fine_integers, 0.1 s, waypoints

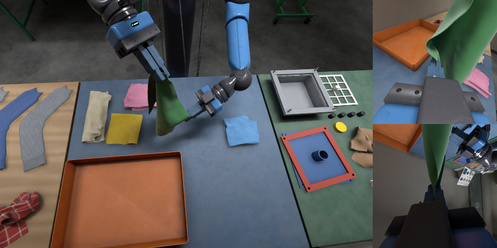R 484 -32 388, 57 57 -59, -77 61 -16, 6. L 489 38 173, 48 -80 -36, -85 -52 1, 2. Base. Camera 738 10 704, -39 5 -92, 0 100 6
48449,-3201,38798,-10509,19602,3213,634,48897,3837,17290,19289,-10761,13171,193,0,0,0

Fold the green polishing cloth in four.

48513,-3900,38502,-12233,19074,3000,701,48833,4594,19009,20117,-10591,12748,14,17,5,-1
